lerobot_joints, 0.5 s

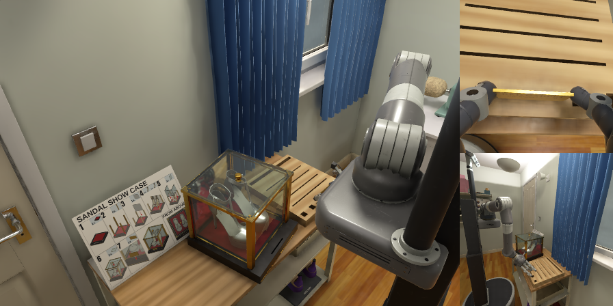R joints 77 78 4 112 -39 -53 82, 354 -384 797, 67 -15 -73, -12 -99 9, 85, tips 0 -58 176, 30 103 173, 0 50 178, -30 98 175. Torso joints 963. Base. Camera -90 733 1814, 54 -61 -57, -77 -64 -4
{"j1.pos": 77.1, "j2.pos": 77.9, "j3.pos": 4.0, "j4.pos": 111.8, "j5.pos": -39.2, "j6.pos": -52.5, "j7.pos": 81.6, "grip.pos": 56, "thumb_x.pos": 0.0, "thumb_y.pos": -58.2, "thumb_z.pos": 175.8, "index_x.pos": 30.3, "index_y.pos": 103.0, "index_z.pos": 173.0, "middle_x.pos": 0.0, "middle_y.pos": 50.0, "middle_z.pos": 177.9, "ring_x.pos": -30.3, "ring_y.pos": 98.1, "ring_z.pos": 175.1, "t1.pos": 963.3, "forward.pos": 0.0, "left.pos": 0.0, "turn_left.pos": 0.0}

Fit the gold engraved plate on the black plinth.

{"j1.pos": 82.1, "j2.pos": 75.0, "j3.pos": -1.4, "j4.pos": 122.3, "j5.pos": -43.8, "j6.pos": -60.0, "j7.pos": 78.1, "grip.pos": 46, "thumb_x.pos": 0.0, "thumb_y.pos": -47.0, "thumb_z.pos": 175.1, "index_x.pos": 30.3, "index_y.pos": 100.0, "index_z.pos": 174.5, "middle_x.pos": 0.0, "middle_y.pos": 34.0, "middle_z.pos": 175.8, "ring_x.pos": -30.3, "ring_y.pos": 95.1, "ring_z.pos": 176.1, "t1.pos": 962.5, "forward.pos": 0.1, "left.pos": 0.0, "turn_left.pos": 0.0}
